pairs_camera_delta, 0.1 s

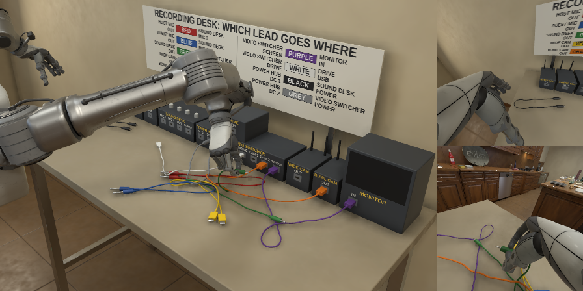R 55 76 1256, 40 86 31, -34 46 -82, 0, tips 18 40 122, 20 62 123, 7 48 68, -12 47 60. L -615 -259 1640, 42 82 39, -6 46 -89, 104, tips 9 10 133, 25 -112 135, 6 -113 135, -11 -113 131. Base. Camera 1609, 0 -89 -45

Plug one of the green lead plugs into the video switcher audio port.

R: position x=-22 y=-28 z=+32 rotation rx=+0.5 ry=-12.9 rz=-6.6 grip=+1 thumb thumb_x=+2 thumb_y=+20 thumb_z=-9 index index_x=+3 index_y=-19 index_z=-11 middle middle_x=+0 middle_y=+0 middle_z=+0 ring ring_x=+0 ring_y=+0 ring_z=+0 | L: position x=+0 y=+0 z=+0
